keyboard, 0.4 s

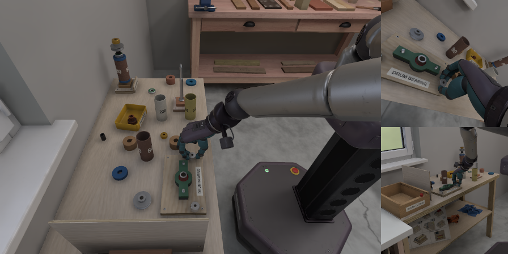R 15 542 420, 0 100 0, -99 0 13, 16, tips 15 31 124, 24 62 125, 6 62 125, -10 40 63, -21 40 57. Base. Camera 572, 1 70 71, 100 -2 0

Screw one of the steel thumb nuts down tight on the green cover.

> a1 r26 s2 q5 x15 thumb 0 1 0 index -1 -2 0 middle 0 -1 0 ring 0 0 -3 little 0 1 -3
